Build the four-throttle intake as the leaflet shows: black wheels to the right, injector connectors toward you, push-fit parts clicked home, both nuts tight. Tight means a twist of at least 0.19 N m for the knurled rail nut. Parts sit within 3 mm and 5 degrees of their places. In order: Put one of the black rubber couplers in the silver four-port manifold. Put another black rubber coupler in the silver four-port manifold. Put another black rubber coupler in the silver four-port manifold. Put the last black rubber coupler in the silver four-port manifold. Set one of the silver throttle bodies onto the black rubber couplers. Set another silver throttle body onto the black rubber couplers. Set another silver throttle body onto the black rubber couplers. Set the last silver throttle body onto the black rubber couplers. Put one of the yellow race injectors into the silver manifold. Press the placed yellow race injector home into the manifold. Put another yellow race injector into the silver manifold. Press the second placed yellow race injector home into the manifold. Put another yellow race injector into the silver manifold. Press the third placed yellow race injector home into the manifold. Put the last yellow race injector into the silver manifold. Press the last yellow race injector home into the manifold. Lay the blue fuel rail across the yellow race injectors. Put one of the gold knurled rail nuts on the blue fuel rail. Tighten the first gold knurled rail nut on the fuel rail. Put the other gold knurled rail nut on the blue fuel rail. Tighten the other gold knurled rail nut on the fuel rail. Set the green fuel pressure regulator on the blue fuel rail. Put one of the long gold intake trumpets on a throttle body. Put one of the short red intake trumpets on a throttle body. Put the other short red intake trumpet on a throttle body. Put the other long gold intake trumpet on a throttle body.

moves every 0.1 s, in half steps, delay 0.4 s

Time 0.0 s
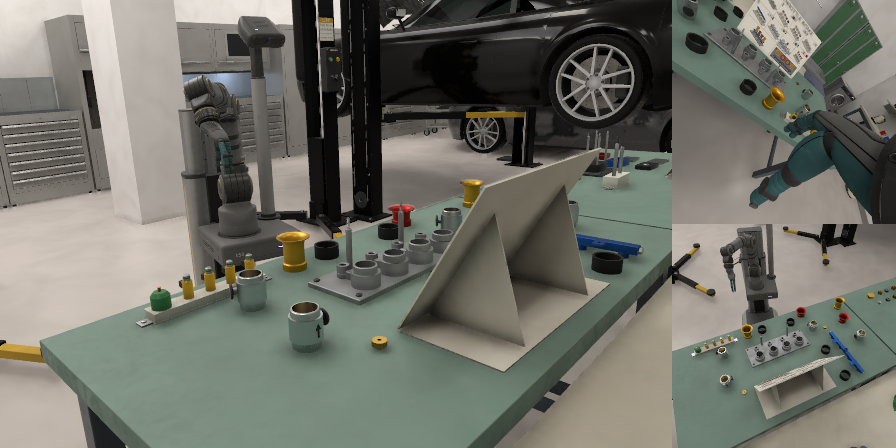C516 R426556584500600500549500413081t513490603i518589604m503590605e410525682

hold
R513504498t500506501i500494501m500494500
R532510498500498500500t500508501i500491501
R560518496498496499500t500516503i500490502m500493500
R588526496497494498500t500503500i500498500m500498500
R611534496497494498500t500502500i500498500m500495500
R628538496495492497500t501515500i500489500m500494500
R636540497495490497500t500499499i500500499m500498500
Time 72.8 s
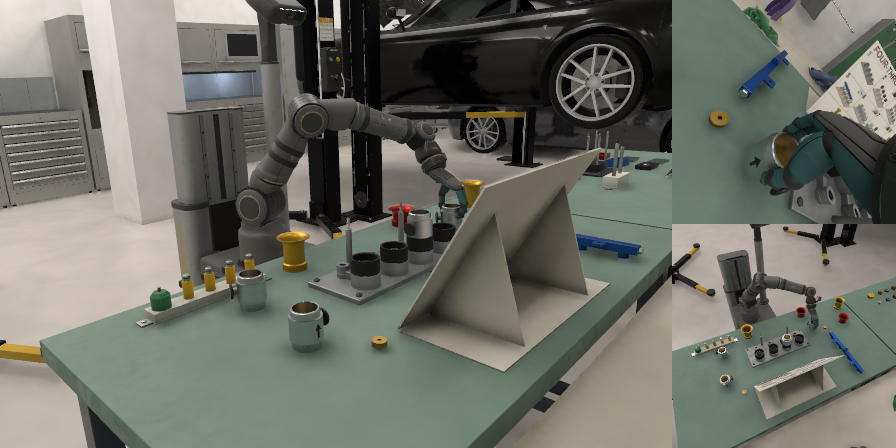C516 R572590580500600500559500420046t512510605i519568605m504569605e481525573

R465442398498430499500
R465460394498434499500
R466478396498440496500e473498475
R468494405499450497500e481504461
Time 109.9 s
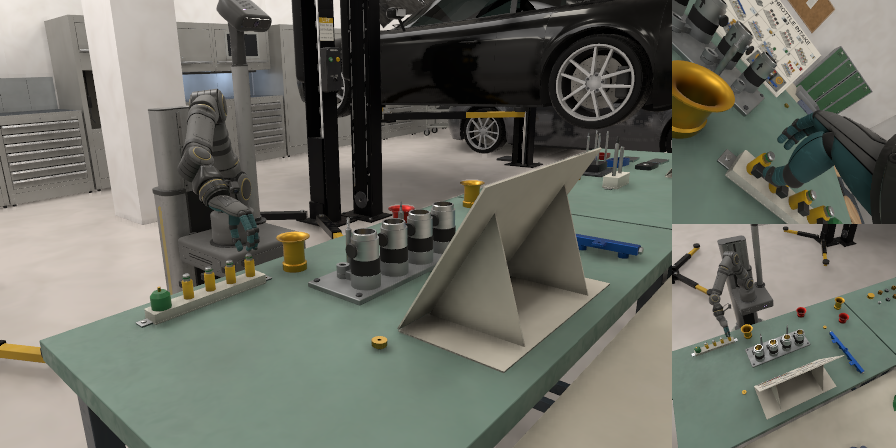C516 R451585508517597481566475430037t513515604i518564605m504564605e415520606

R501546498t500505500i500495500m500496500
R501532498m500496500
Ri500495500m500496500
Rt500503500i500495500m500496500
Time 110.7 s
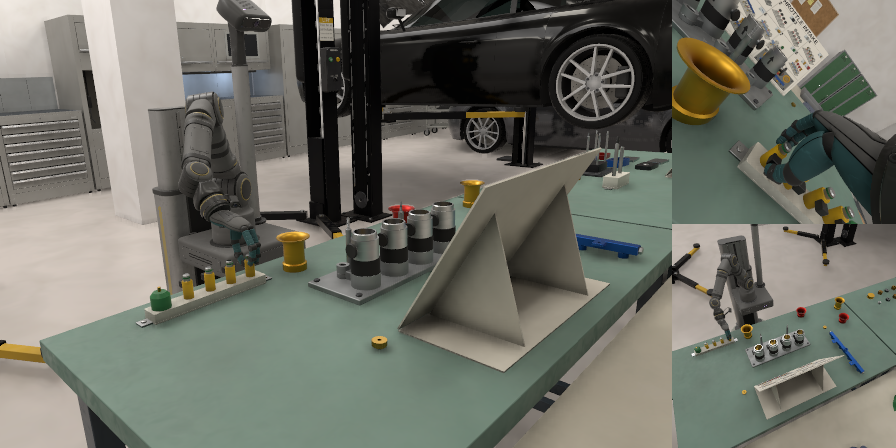C516 R451593508518597482569474433029t513519604i518560605m504560605e414522602

Rt500508499i500495499
Rt500506499m500498499
hold
Rt501506499i500495499
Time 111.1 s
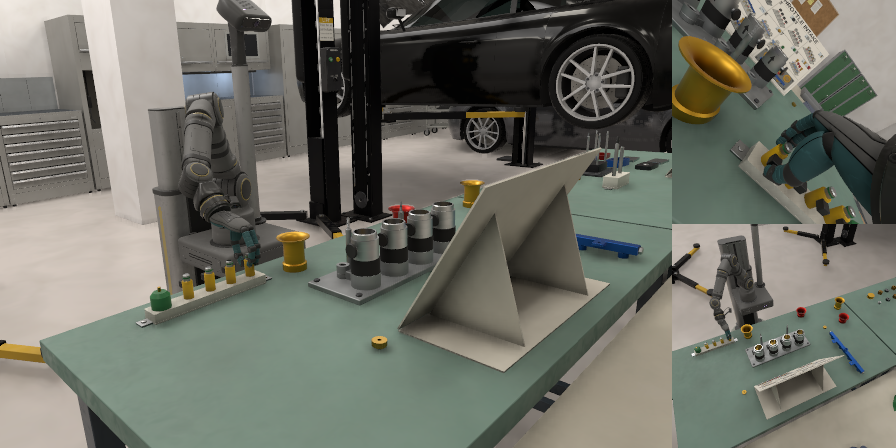C516 R451593508518597482569474433029t513517604i518559605m504557605e414522602

R501496498t501508499i500494499
R501480498
R504462500i499494499
R517446507t501509498m500498500
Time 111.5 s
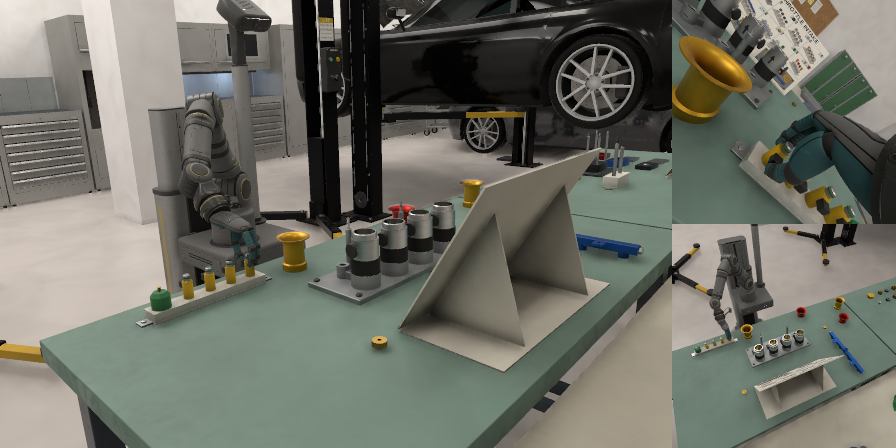C516 R451594508518597482569474432026t512519604i518558605m503558605e414522602

R533438515
R560432528
R581428540
R601426550i500493498
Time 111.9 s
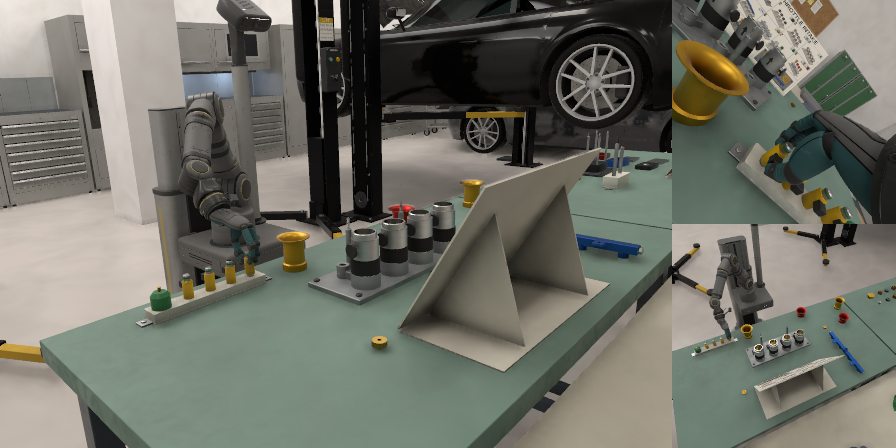C516 R451591508518597482569474433026t513519605i518557606m503558605e414522603

R608424554t501509498
R612424554t501510498m500497499
R614422555i499493498
R615424556
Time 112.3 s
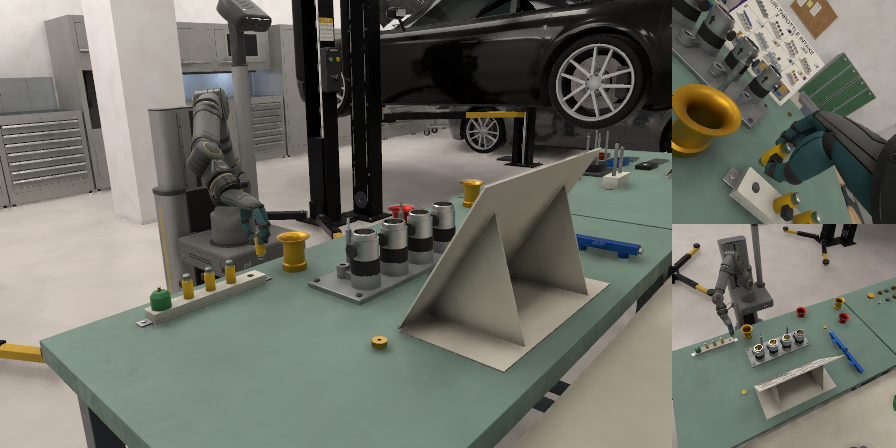C516 R459581512518597482569474433025t513520604i518558606m503558605e417519609

R617428557
R621436559
R622444560
R626454562499500497500
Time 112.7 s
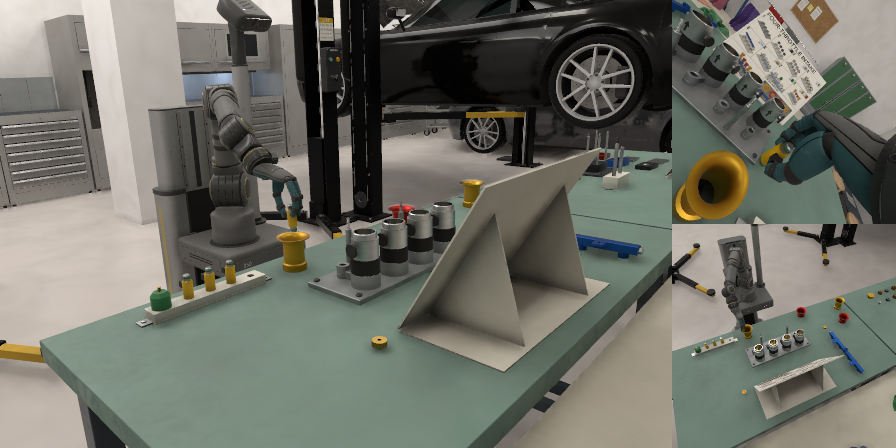C516 R476569520518597482569474433025t513520604i518557605m503557605e422517617

R629464564
R631474565
R631484565
R629492561
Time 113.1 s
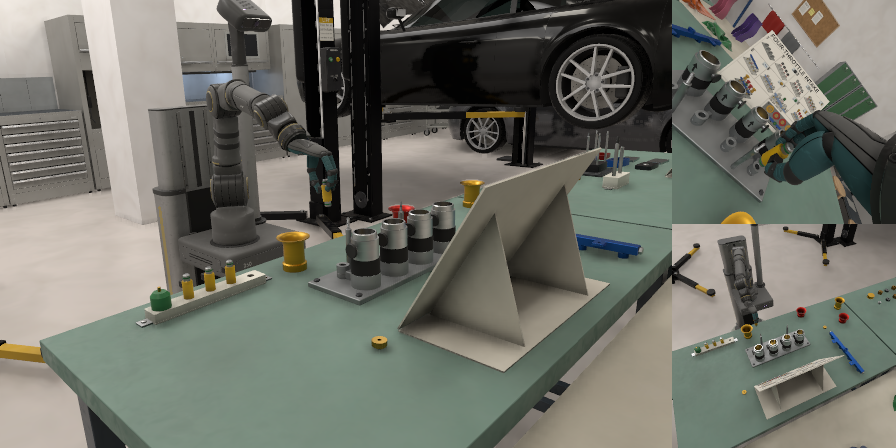C516 R495559529518597482569475433025t513520604i517557605m503557605e424516619

R623500558
R612510554
R601520550
R586534543
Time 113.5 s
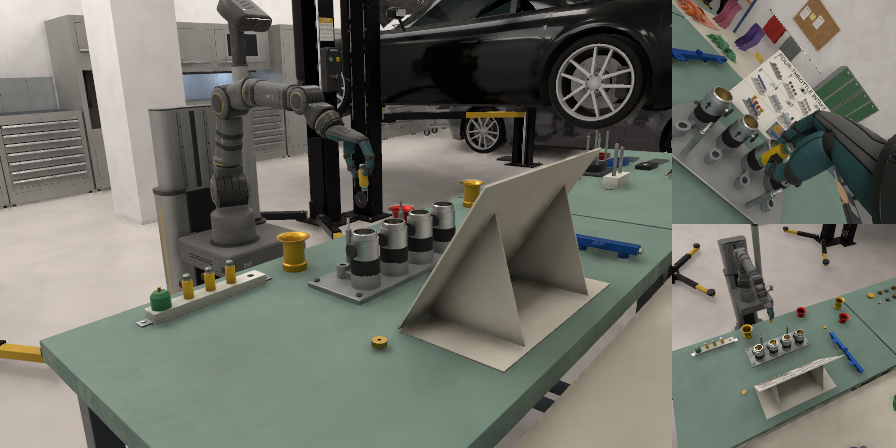C516 R515554539518597482569474433025t513520604i517557605m503557605e429517617

R574548536
R559564530
R547576523
R532592516e525516489
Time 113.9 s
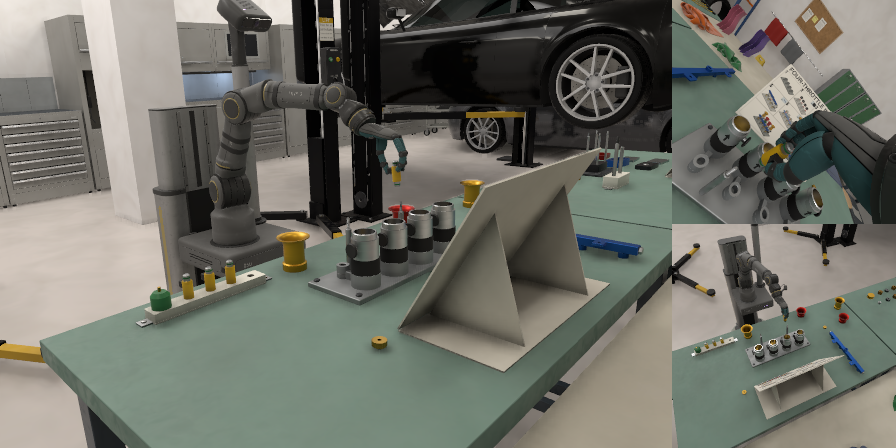C516 R534555548518597482569474433025t513520604i517557605m503557605e438521612

R520600509e522514490
R510596506
R505582503
R502554501
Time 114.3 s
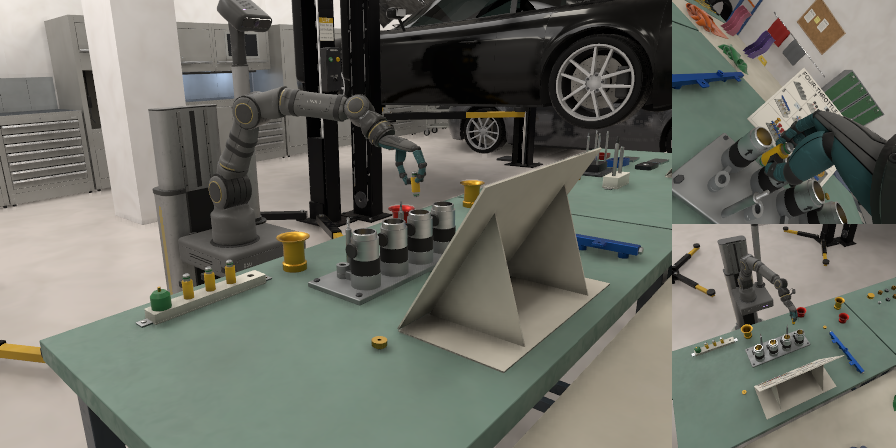C516 R544564554519597482569474433025t513520604i517557605m503557605e444524611

hold
R498510499
hold
hold
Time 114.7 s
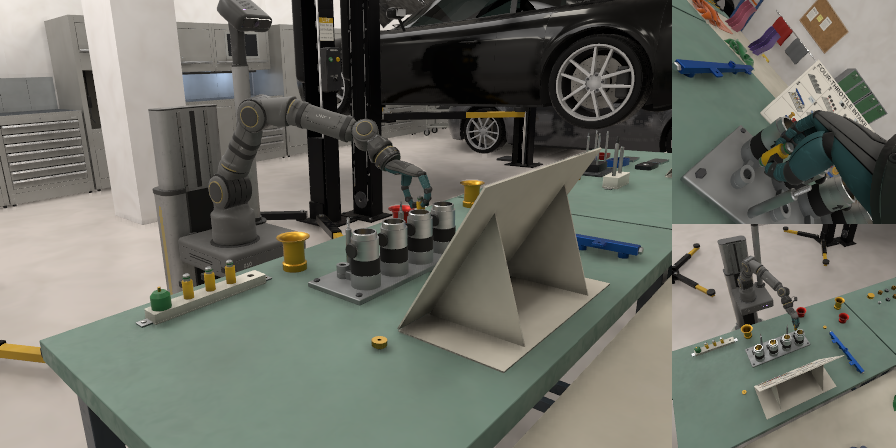C516 R547579555519596481569474433025t513520604i517557605m503557605e447526610

hold
hold
hold
hold
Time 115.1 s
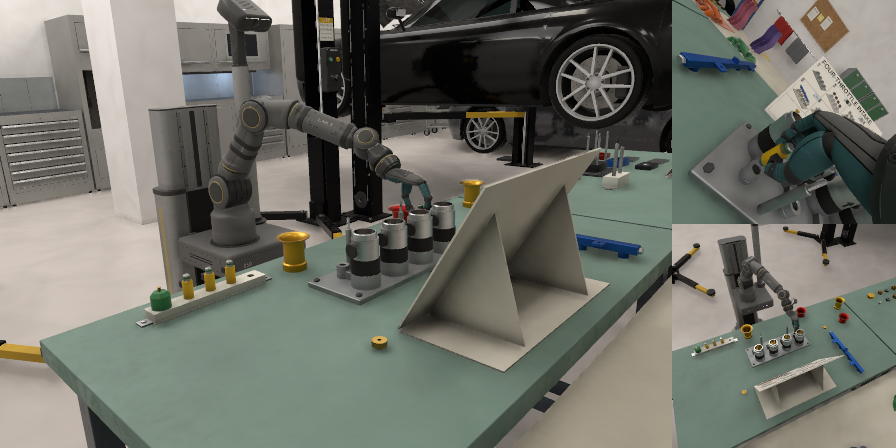C516 R547583555519596481569474433025t513520604i517557605m503557605e448526610

R497498498
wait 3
R499500497502500501500
R499504497502496504500
R498508496503492506500t500511497
R498512496505490507500
R499512497
R499512497
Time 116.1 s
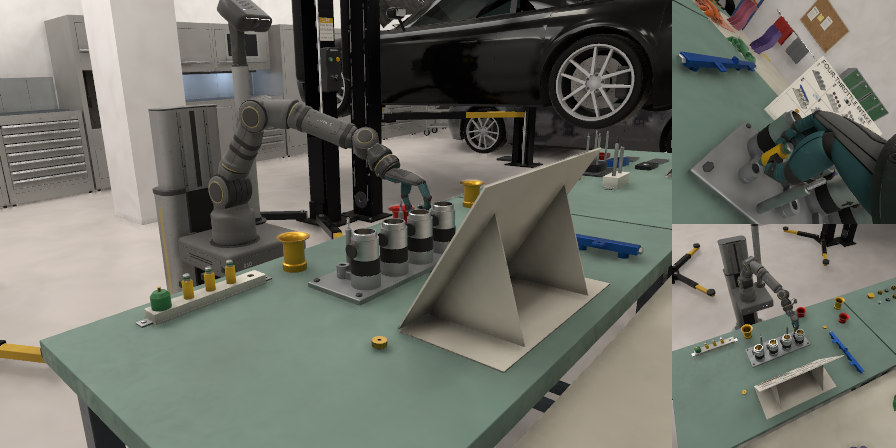C516 R547583555519596482569474433025t513520604i517557605m503557605e448526610

R498512499
R498512499
R498512499
R498512499
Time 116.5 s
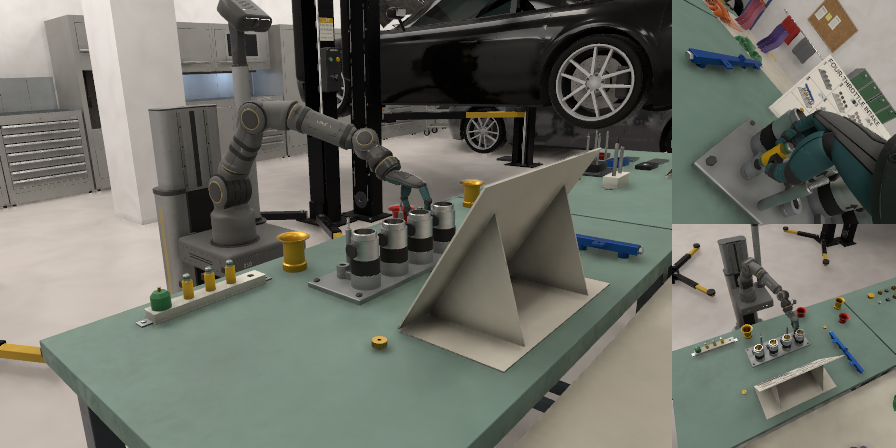C516 R547584555516597484573478435025t512520604i517557605m503557605e448527608

R498512499
R500510500
R500508500
hold
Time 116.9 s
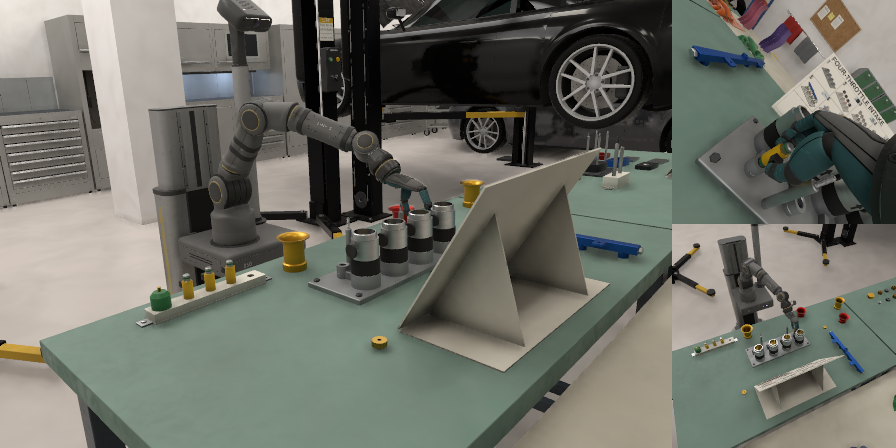C516 R546586555516598485573478435025t512520604i517557605m503557605e448527607

hold
hold
R498498499t501506499i500495499m500499500
Rt500501500i500499500
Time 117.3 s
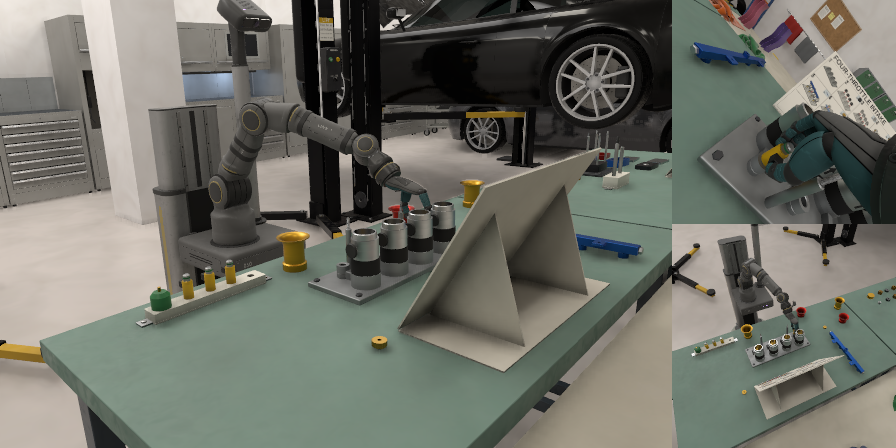C516 R547588555516598485573478435025t512520604i517557605m503557605e449527607

R499496497t500499500i500501500m500501500
R500494500t500498500i500502500m500502500
R500486500t500498500i500502500m500503500
R498476499t500498500i500503500m500503500
R496466500t500497500i500504500m500504500
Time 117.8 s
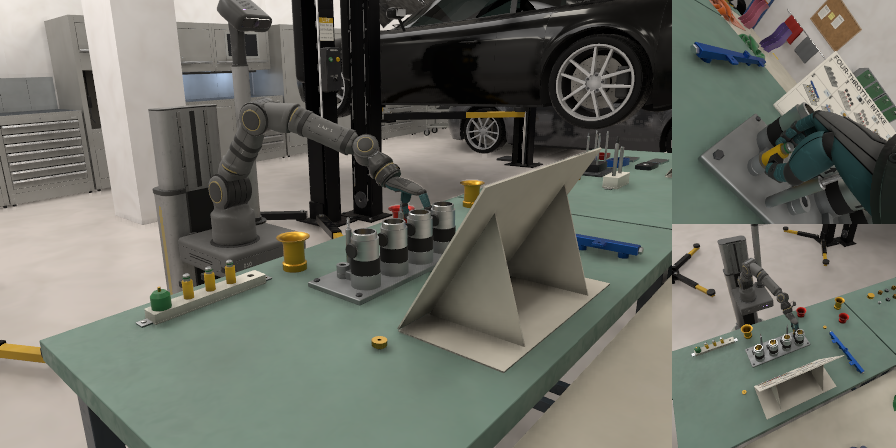C516 R546588555516598485573478435025t512520604i518557605m503558605e449527607

R490464501i500504500
R479470504
R470482508
R474490508t501499500
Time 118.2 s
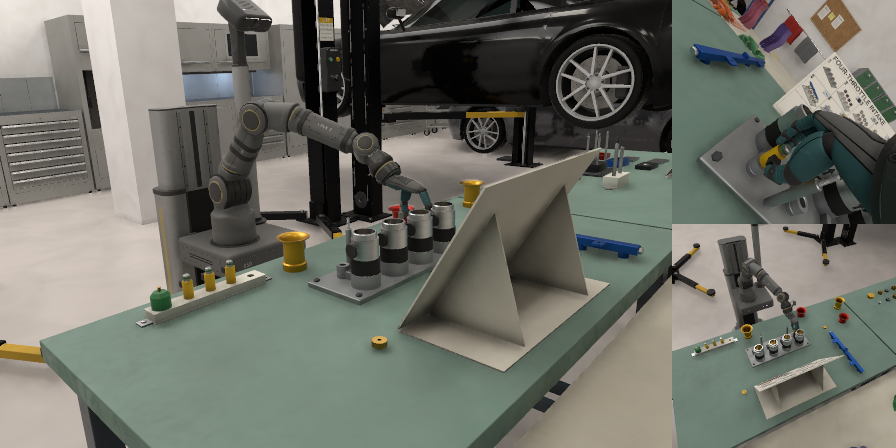C516 R547587555516598485573478435030t512518604i518560605m503560605e448527607

hold
R493498500
hold
hold
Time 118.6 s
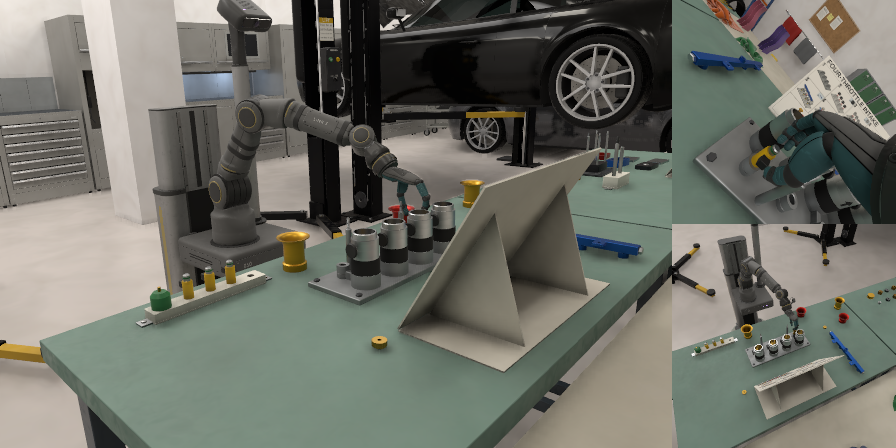C516 R544582555516598485573478435036t512515604i518564606m503564605e446525609

hold
R498502499
R498504499
R498508499
R498510499
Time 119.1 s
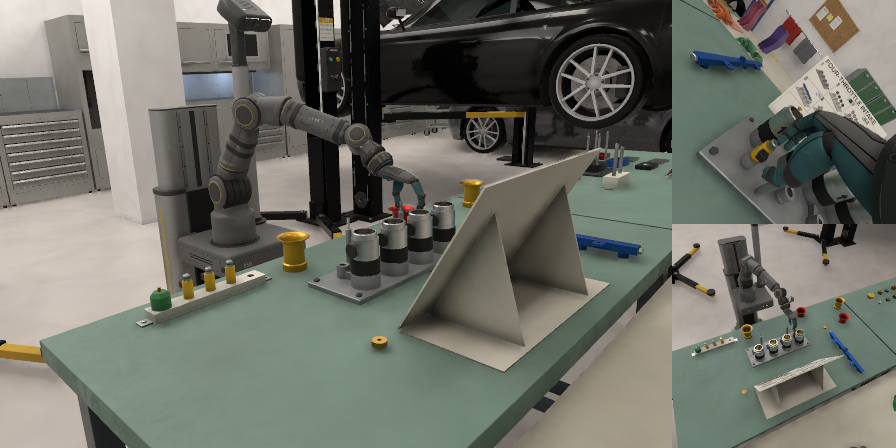C516 R542581556516598485573478435037t513515604i518564606m503564605e444524610

R500514500
R500516500
R498520499499500502500
R499522497
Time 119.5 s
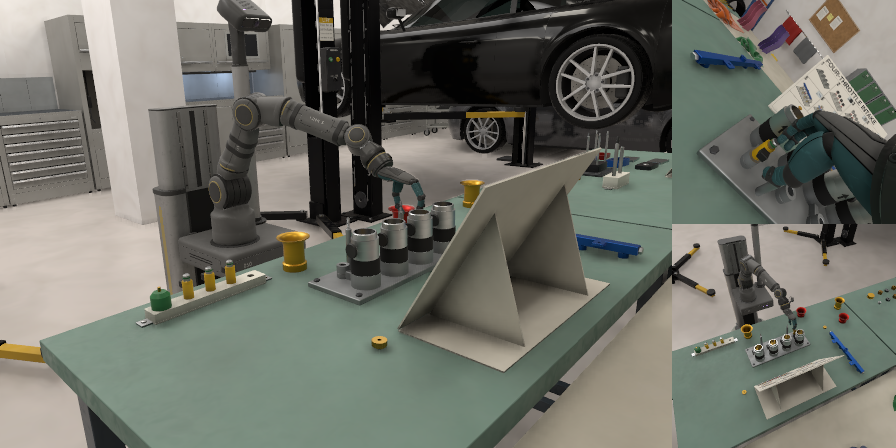C516 R542582556516598485573478435037t513515604i518564606m503564605e444524610

R499526497i500497500
R499530497i500495500
R499534497i500495500
R501538498i500495500
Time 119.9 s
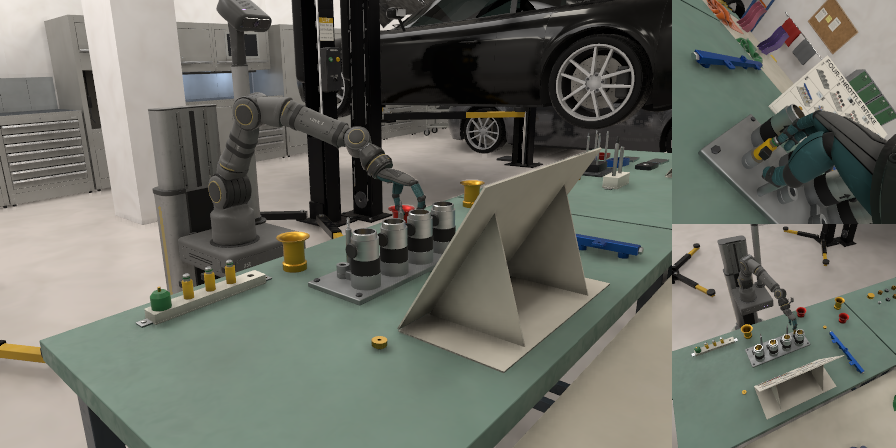C516 R542583556517597484573477436038t513515604i518567605m503564605e444524610

R502502497501500503500
R502502497502500504500i501494500
hold
hold
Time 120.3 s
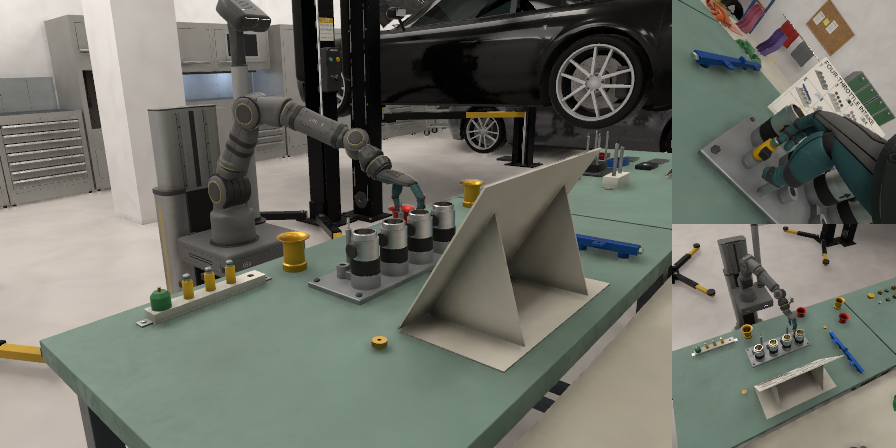C516 R542583556518597483573475436038t513515604i517566605m503564605e444524611

R500504500502500504500i500496500
hold
R497502501502500504500
R497494501502500504500
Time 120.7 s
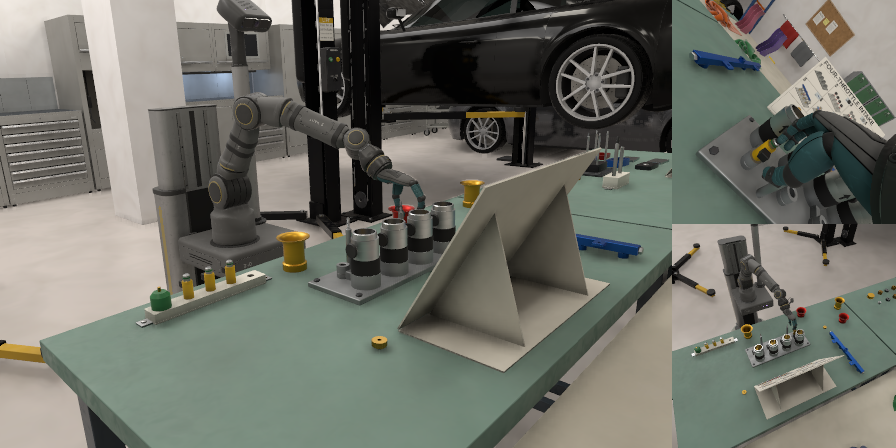C516 R542583556518597483573475436037t513515604i518564605m503564605e444524611

R497488501502500504500i500497500
hold
Ri500502500
Ri500503500
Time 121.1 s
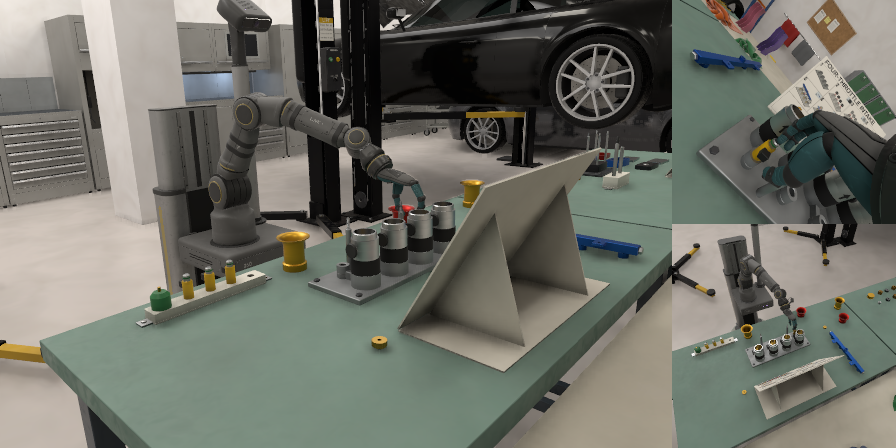C516 R542583556517597484573476436037t513515604i518564605m503564605e444524610

hold
Ri500502500
hold
R499492497
